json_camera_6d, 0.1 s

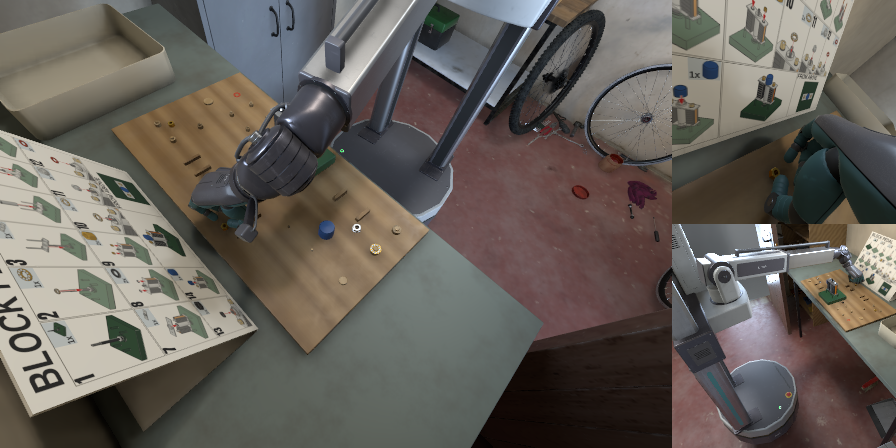R -202 -4 553, -13 49 86, -95 -32 4, 4, tips 18 31 104, 18 65 105, 6 36 87, -8 31 78, -18 32 71. Base. Camera 1325, 11 -49 -86
{"arm": {"position": [-0.202, -0.004, 0.553], "rotation": [-0.298, 0.810, -0.505, -0.946, -0.321, 0.045], "gripper": 0.004, "thumb": [0.018, 0.031, 0.104], "index": [0.018, 0.065, 0.105], "middle": [0.006, 0.036, 0.087], "ring": [-0.008, 0.031, 0.078], "little": [-0.018, 0.032, 0.071]}, "base": [0.000, 0.000, 0.000]}

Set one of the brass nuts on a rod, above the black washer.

{"arm": {"position": [-0.203, 0.003, 0.561], "rotation": [-0.291, 0.811, -0.507, -0.947, -0.318, 0.035], "gripper": 0.004, "thumb": [0.018, 0.031, 0.104], "index": [0.018, 0.065, 0.106], "middle": [0.006, 0.036, 0.087], "ring": [-0.008, 0.031, 0.078], "little": [-0.018, 0.032, 0.070]}, "base": [0.000, 0.000, 0.000]}
